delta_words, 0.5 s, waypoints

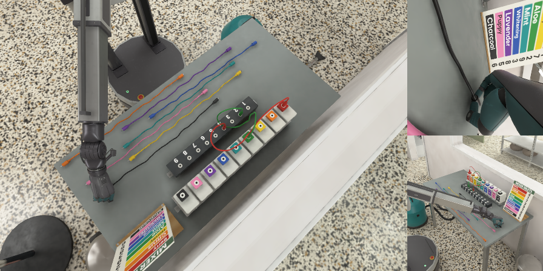R -404 947 5, -49 77 -41, 64 0 -77, 0, tips 17 35 104, 19 59 103, 6 33 81, -8 30 73, -16 31 64. Base. Camera 948, 2 96 27, 100 -2 0

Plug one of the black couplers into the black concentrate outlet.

R down 1t502515491i503487492m500498492r500498493l501499495 B500500500
